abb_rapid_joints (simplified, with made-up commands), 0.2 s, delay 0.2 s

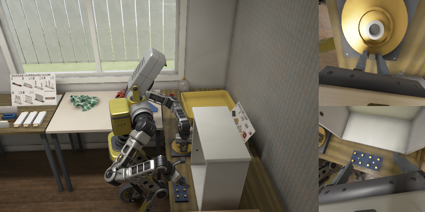R joints -50 23 81 138 -91 92 -31, 187 -437 162, 55 15 -82, 26 -97 0, 110. L joints 64 -5 -87 90 -116 95 164, 315 -113 43, 0 1 -100, 94 -33 0, 26. Torso joints 349. Base. Camera -136 -1310 1231, 20 81 -55, 97 -24 -1
T_ROB_R: MoveAbsJ [-49.6,22.8,80.6,137.8,-90.9,92.4,-31.1], v10, fine, tool0;
T_ROB_R: g_MoveTo 110.0;
T_ROB_L: MoveAbsJ [64.2,-5.4,-87.1,90.0,-115.8,95.3,164.4], v10, fine, tool0;
T_ROB_L: g_MoveTo 25.9;
Set_torso [348.8];
Set_base [0.0,0.0,0.0];

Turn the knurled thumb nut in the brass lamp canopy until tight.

T_ROB_L: MoveAbsJ [64.4,-5.3,-87.3,90.1,-115.5,95.1,162.7], v10, fine, tool0;
T_ROB_L: g_MoveTo 9.9;
Set_base [-0.2,0.0,0.0];
